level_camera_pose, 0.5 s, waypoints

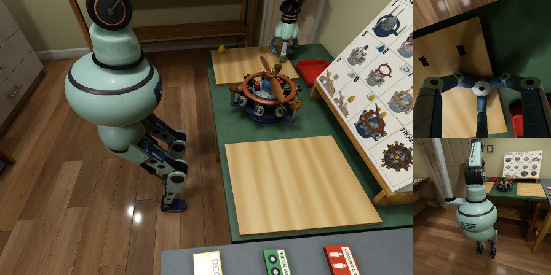R 299 530 936, -1 100 0, 75 0 -67, 28, tips 0 -23 132, 19 11 132, -19 10 132. Base. Camera 1342, -3 74 67, 100 4 0
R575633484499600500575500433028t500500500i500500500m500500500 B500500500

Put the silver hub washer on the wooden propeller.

R573622479499600500575500433011t500508496i491495494m510495494
